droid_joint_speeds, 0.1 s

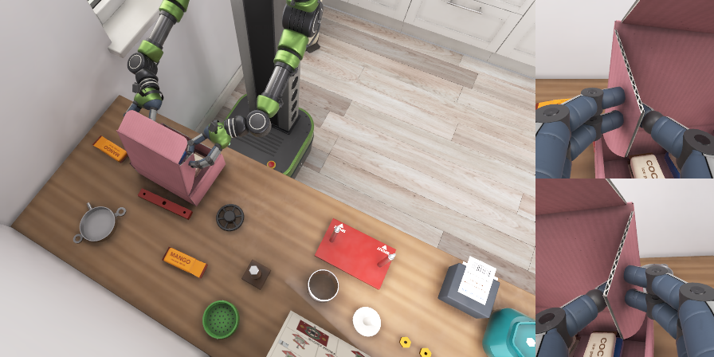R joints 1 -15 86 99 -52 -14, 538 -111 999, 97 19 -12, 19 -98 -3, 0, tips 0 -10 144, 12 7 145, -12 6 144. L joints 3 -13 85 97 -58 -13, 540 110 997, 96 -25 -13, -25 -97 3, 0, tips 0 9 144, 12 -8 145, -12 -7 144. Torso joints 800. Base. Camera 808 585 1965, -31 -23 -92, -49 87 -5

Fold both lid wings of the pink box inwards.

[-0.03, -0.07, -0.21, 0.28, -0.03, -0.46, 1.00, 0.000, 0.000, 0.000, 0.000, 0.000, 0.000, 0.000, 0.000, 0.000, 0.00, -0.07, -0.20, 0.22, -0.04, -0.41, 1.00, 0.000, -0.014, -0.008, 0.000, 0.000, 0.000, 0.000, 0.000, 0.000, 0.000, 0.000, 0.000, 0.00]
